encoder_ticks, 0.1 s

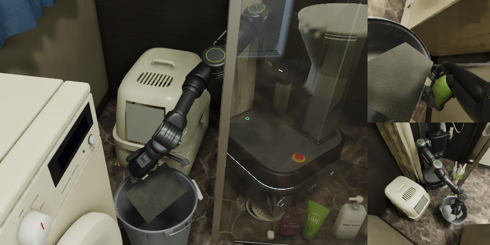R joints 75 -8 75 22 61 65 -149, 624 -46 333, -22 -45 -86, 97 0 -25, 10, tips 19 32 97, 21 67 97, 6 50 62, -12 46 56, -26 45 52. Torso joints 314. Camera 972 710 1241, -43 -64 -64, -83 56 0
2901,1960,2906,2294,2743,2790,356,10,19,32,97,21,67,97,6,50,62,-12,46,56,-26,45,52,314

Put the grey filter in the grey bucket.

2911,1975,2900,2323,2748,2798,366,0,20,41,93,22,58,94,6,50,62,-12,46,56,-25,45,52,294
